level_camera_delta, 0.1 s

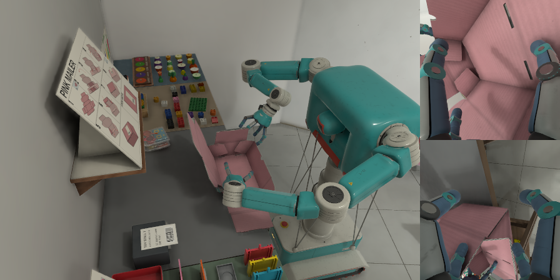R 179 851 1063, -55 82 -14, 61 28 -75, 100, tips 0 -56 123, 56 0 123, 0 56 123, -57 0 123. L 98 877 805, 9 58 81, 45 70 -56, 126, tips 0 71 123, 73 0 123, 0 -73 123, -72 0 123. Base. Camera 1721, 0 64 77, 100 0 0

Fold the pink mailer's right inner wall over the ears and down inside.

R487501493498502497501t500500500i500500500m500500500r498500499 L510518500500502516500t500526485i499500500m500500500r505500503 B500500500
